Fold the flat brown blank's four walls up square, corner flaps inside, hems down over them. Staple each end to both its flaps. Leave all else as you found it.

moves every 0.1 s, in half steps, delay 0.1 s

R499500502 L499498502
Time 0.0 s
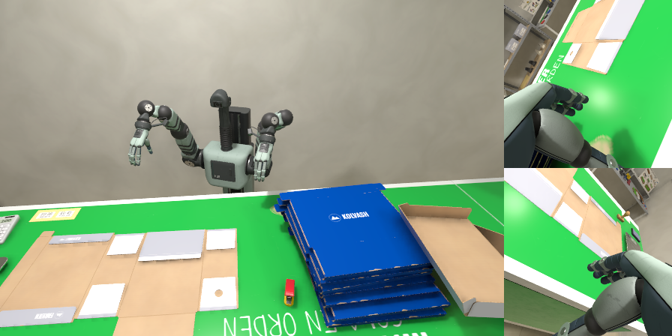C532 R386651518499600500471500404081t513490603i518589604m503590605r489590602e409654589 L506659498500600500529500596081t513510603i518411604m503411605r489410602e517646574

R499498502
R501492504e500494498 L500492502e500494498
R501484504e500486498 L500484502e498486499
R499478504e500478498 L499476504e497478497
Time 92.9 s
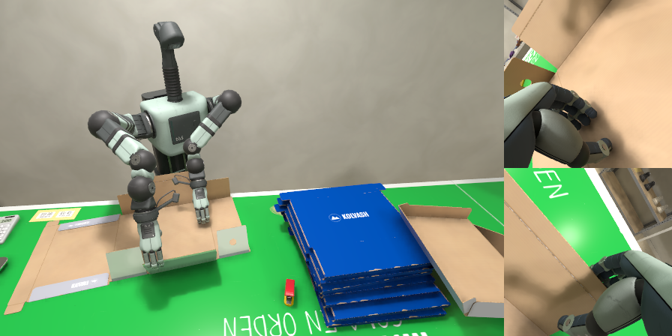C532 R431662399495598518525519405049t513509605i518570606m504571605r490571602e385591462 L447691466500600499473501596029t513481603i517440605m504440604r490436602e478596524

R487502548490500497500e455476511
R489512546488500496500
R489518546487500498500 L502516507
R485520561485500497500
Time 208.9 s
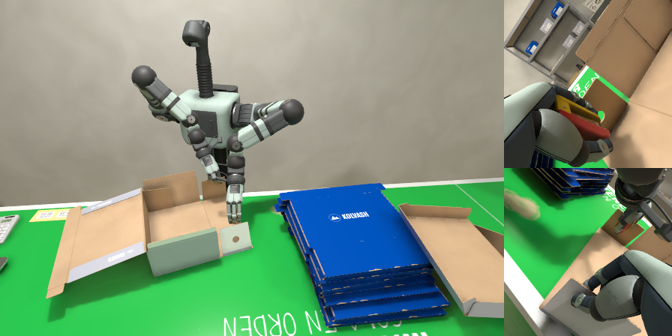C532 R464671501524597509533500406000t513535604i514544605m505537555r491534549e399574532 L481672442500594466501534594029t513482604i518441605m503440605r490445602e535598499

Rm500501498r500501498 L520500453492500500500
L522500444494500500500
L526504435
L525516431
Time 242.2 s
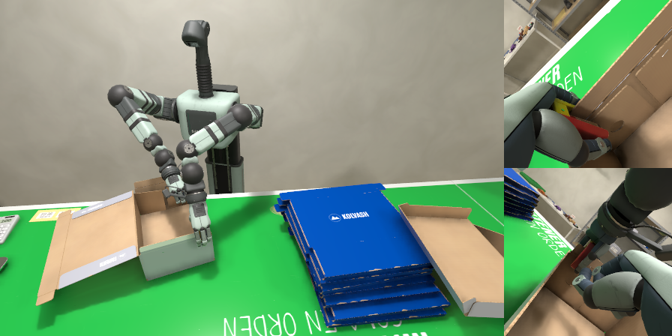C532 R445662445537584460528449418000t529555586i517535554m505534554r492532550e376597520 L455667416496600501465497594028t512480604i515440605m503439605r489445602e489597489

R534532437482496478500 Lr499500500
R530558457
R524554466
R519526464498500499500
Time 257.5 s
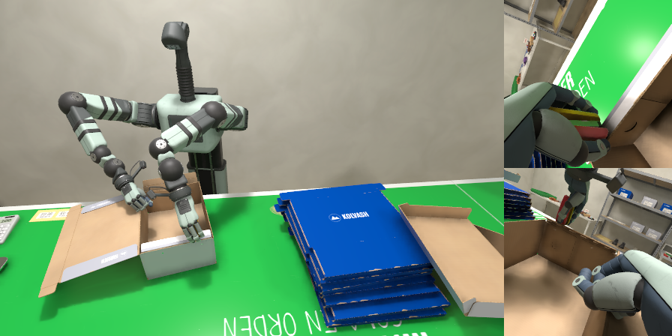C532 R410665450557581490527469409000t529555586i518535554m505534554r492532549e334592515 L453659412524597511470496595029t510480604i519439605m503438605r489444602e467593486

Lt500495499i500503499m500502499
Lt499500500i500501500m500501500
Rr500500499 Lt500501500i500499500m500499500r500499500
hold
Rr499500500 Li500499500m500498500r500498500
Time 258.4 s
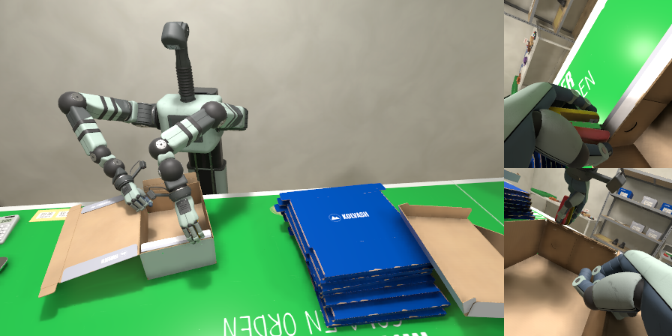C532 R410665450557581490527469409000t529555586i518535554m505534554r491532549e334592515 L453659412524597511470496595039t510485604i519434606m503434605r489440602e467593486

R502510502 Lt502498500i499502500m501501500r501500500
Rr501500500 Lr501501500
R501508504
hold
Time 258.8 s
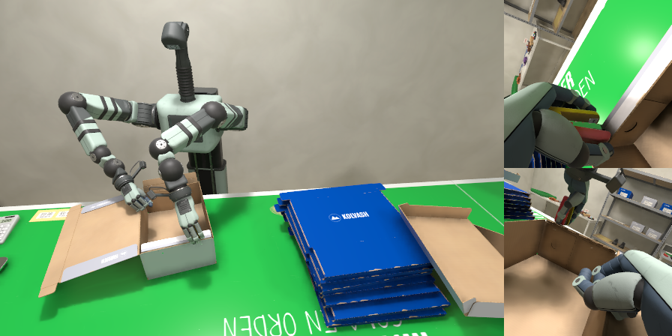C532 R410665450557581490527469409000t529555586i518535554m505534554r491531549e334592515 L454659412524597511470496595039t512485604i518435606m503434605r489440602e467593486

R501510504
hold
hold
Rr500501500 L502502502500498500500
hold
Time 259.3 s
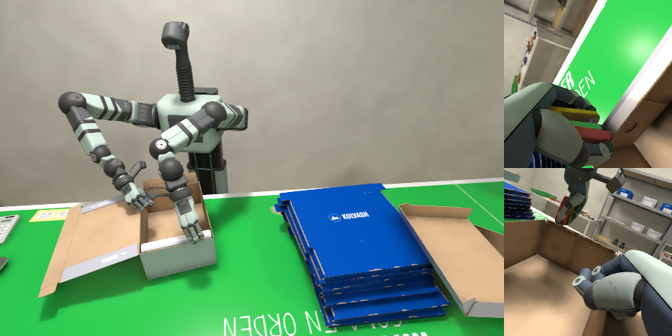C532 R410665450557581490527469409000t529555586i518535554m505534554r492531549e334592515 L454659412524597511470496595039t512485604i518435606m504434605r489440602e467593486

hold
hold
L502502502
L502508502
L502512502
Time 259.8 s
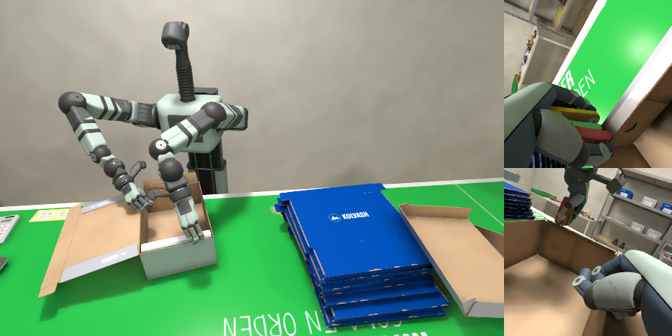C532 R410665451557581490527469409000t529555586i518535554m505534554r491532549e334592515 L454659412524596511470496595039t512485604i518435606m504434605r489440602e467594486

Rr501499499 L502512502
L502512502
L502514502
L502518502
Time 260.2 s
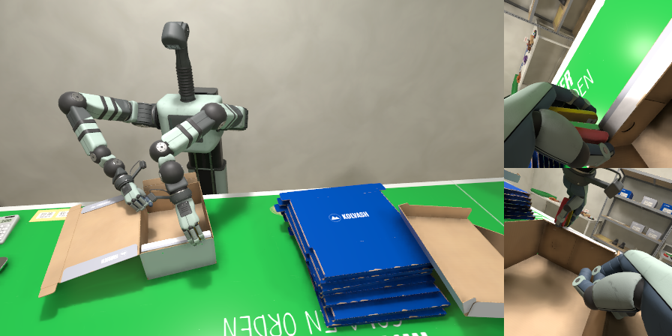C532 R410665450557581490527469409000t529555586i518535554m505534554r492532549e334592515 L454661412524597511470497595038t512486604i518436606m504434605r489440602e467594485

L502516502
L502508502
hold
R501510504
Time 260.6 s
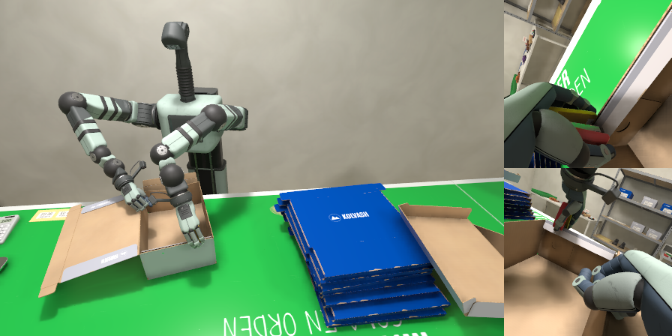C532 R410665450557581490527469409000t529555586i518535554m505534554r492531549e334592515 L454663412524596512470496595040t512488605i518436606m504434605r489440602e467596485

hold
hold
hold
Rr499500500 L502498500
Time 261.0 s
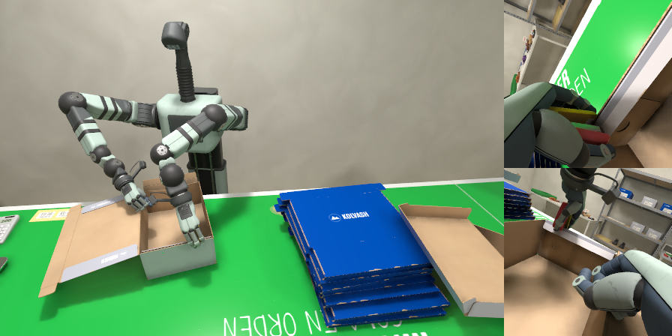C532 R410665450557581490527469409000t529555586i518535554m505534554r492531549e334592515 L454663412524597511470496595040t512488605i518435606m504434605r489440602e467595485

hold
hold
L502504502
Rr501501500 L502510502t501489499i500504499m500502500
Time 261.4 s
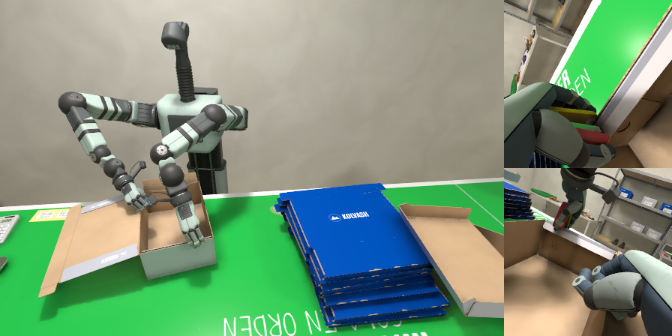C532 R410665450557581490527469409000t529555586i518535554m505534554r491531549e334592515 L454663412524596511470496595041t512488605i518435606m504434605r489440602e467595485

L502514502t501480496i499509498m500504499r500501499
L502514502t502472493i499514497m500507499r500502499
L502510502t502476494i499511498m500505499r500502499
Lt501482496i500508499m500503499r500502500
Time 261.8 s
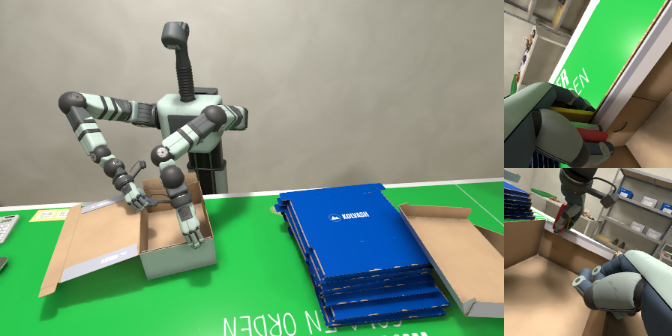C532 R410665451557581490527469409000t529555586i518535554m505534554r492532550e334592514 L454665412524597511470497595034t512484604i518438605m504437605r489441602e467596484

Rr500499499 Lt501487498i500505500m500501500r500500501
Lt501485497i500507499m500502500
Lt503471491i499515496m500506498
Lt505459482i499523493m500511497
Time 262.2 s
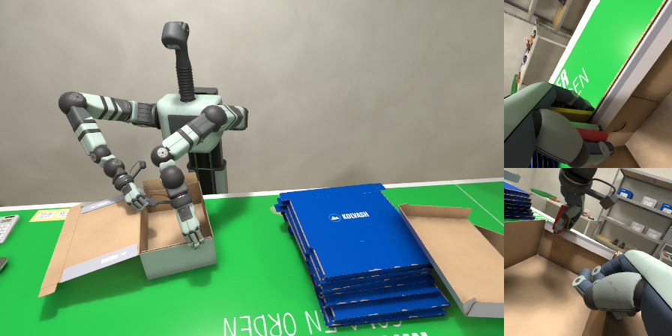C532 R410665450557581490527469409000t529555586i518535554m505534554r491532549e334592514 L454665412524597511470497595035t512485605i518438605m504436605r489442602e467596484

Lt505458481r500499500
Lt505458480i500524492m500512496r501508498
Lm500512497
Lr500506498
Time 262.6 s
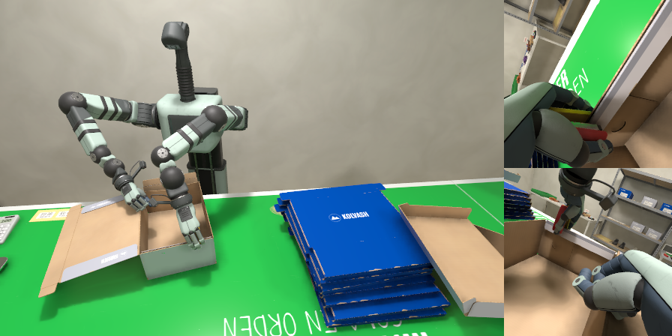C532 R410665450557581490527469409000t529555586i518535554m505534554r491532549e334592514 L454666412524597510470497595032t512482604i518438605m503437604r490443602e467596484

Lr499500500
hold
Rr501500499 Lr500501500
hold
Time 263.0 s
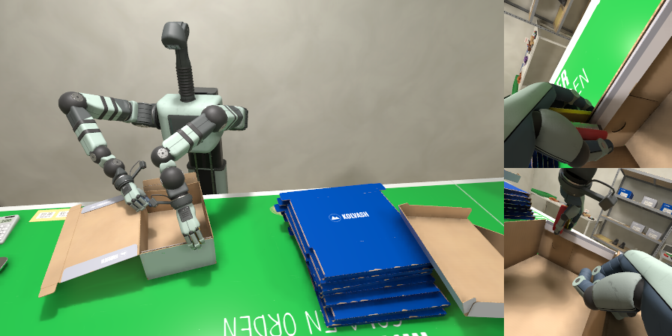C532 R410665450557581490527469409000t529555586i518535554m505534554r491532549e334592514 L454666412524597510470498595031t513482604i519439605m503438605r489444602e468596484

hold
hold
hold
hold
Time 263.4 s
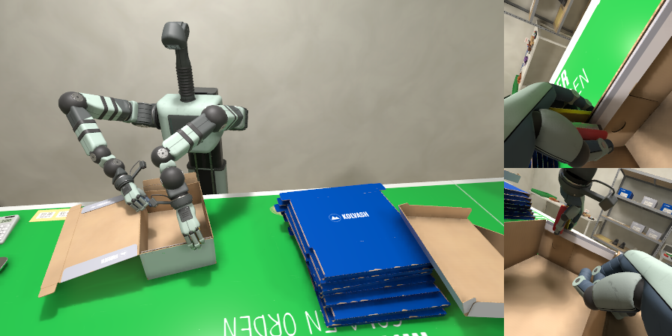C532 R410665450557581490527469409000t529555586i518535554m505534554r492532549e334592514 L454666412524597510470498595031t513482604i519439605m503438605r489444602e468596484

hold
hold
hold
hold
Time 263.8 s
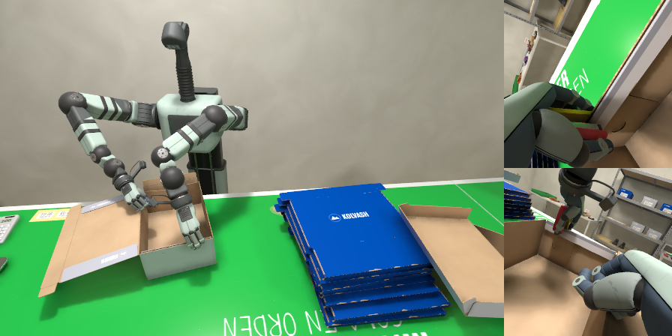C532 R410665450557581490527469409000t529555586i518535554m505534554r492532549e334592514 L454666412524597510470498595032t513482604i519439605m503438605r489443602e468596484

Lt503459480m501512496r501502499
Rr499500500
hold
Lr500504499
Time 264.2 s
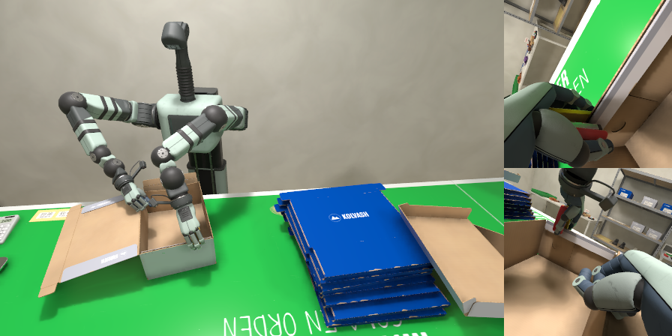C532 R410665450557581490527469409000t529555586i518535554m505534554r492532549e334592514 L454666412524597510470498595032t513482604i519439605m504438605r490444602e468596484

hold
Rr501500499
hold
hold
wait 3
